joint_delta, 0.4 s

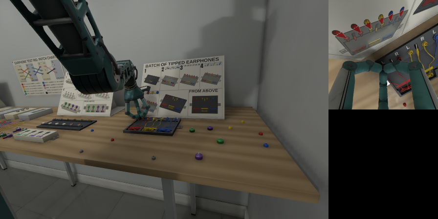R joints -77 32 66 0 -62 166, 221 514 18, 13 -8 -99, -5 -100 7, 6, tips 0 -12 135, 9 5 135, -10 6 135. Torso joints 685. Base. Camera 195 -172 255, 20 93 -30, 97 -24 -10

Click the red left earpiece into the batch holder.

R510490514506495489497t500502499i500500500m502499499 B500500500
